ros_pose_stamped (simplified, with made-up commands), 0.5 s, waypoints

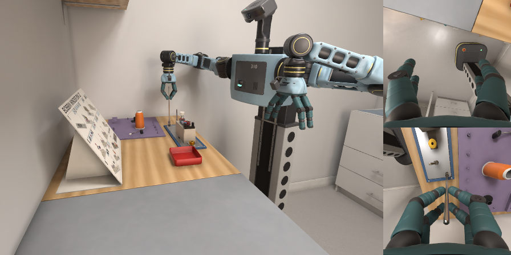R 339 -400 181, 0 0 -100, 94 -34 0, 3, tips 18 -10 132, 19 9 132, -19 7 132, -19 -7 131. L 285 360 219, 0 0 -100, 0 -100 0, 112, tips 19 66 131, 19 -66 131, -19 -66 131, -19 66 131. Base. Camera 920 826 406, -49 -82 -29, -86 51 2
right_pose: {position: {x: 0.3395, y: -0.3998, z: 0.1807}, orientation: {x: -0.820, y: -0.572, z: 0.002, w: 0.000}}
right_gripper: {position: 0.0033}
right_thumb: {thumb_x: 0.0182, thumb_y: -0.0101, thumb_z: 0.1317}
right_index: {index_x: 0.0186, index_y: 0.0094, index_z: 0.1318}
right_middle: {middle_x: -0.0186, middle_y: 0.0071, middle_z: 0.1316}
right_ring: {ring_x: -0.0186, ring_y: -0.0073, ring_z: 0.1314}
left_pose: {position: {x: 0.2854, y: 0.3599, z: 0.2194}, orientation: {x: -1.000, y: 0.000, z: 0.001, w: 0.000}}
left_gripper: {position: 0.1117}
left_thumb: {thumb_x: 0.0186, thumb_y: 0.0661, thumb_z: 0.1310}
left_index: {index_x: 0.0186, index_y: -0.0661, index_z: 0.1310}
left_middle: {middle_x: -0.0186, middle_y: -0.0661, middle_z: 0.1310}
left_ring: {ring_x: -0.0186, ring_y: 0.0661, ring_z: 0.1310}
base: {forward: 0.0000, left: 0.0000, turn_left: 0.000}

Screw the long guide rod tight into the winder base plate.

right_pose: {position: {x: 0.3269, y: -0.3813, z: 0.1807}, orientation: {x: -0.999, y: 0.054, z: 0.001, w: -0.001}}
right_gripper: {position: 0.0000}
right_thumb: {thumb_x: 0.0186, thumb_y: 0.0030, thumb_z: 0.1263}
right_index: {index_x: 0.0186, index_y: -0.0073, index_z: 0.1233}
right_middle: {middle_x: -0.0186, middle_y: -0.0086, middle_z: 0.1233}
right_ring: {ring_x: -0.0186, ring_y: 0.0079, ring_z: 0.1232}
left_pose: {position: {x: 0.2849, y: 0.3594, z: 0.2196}, orientation: {x: -1.000, y: 0.000, z: 0.001, w: 0.000}}
base: {forward: -0.0001, left: -0.0001, turn_left: 0.000}
